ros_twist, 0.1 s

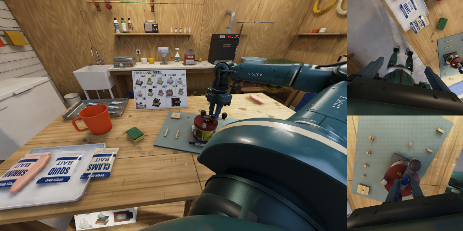R 260 -540 175, -1 1 -100, -91 41 1, 28. L 352 19 513, 0 0 -100, 0 -100 0, 110. Base. Head -47 35. Camera 89 -65 494, 55 -60 -57, -74 -68 0

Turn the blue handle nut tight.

right_twist: {linear: {x: -0.001, y: 0.000, z: 0.000}, angular: {x: 0.05, y: -0.06, z: 2.02}}
right_gripper: {position: 0.028}
left_twist: {linear: {x: 0.000, y: 0.000, z: 0.000}, angular: {x: 0.00, y: 0.00, z: 0.00}}
left_gripper: {position: 0.110}
cmd_vel: {linear: {x: 0.000, y: 0.000}, angular: {z: 0.00}}
head: {pan: 0.00, tilt: 0.00}
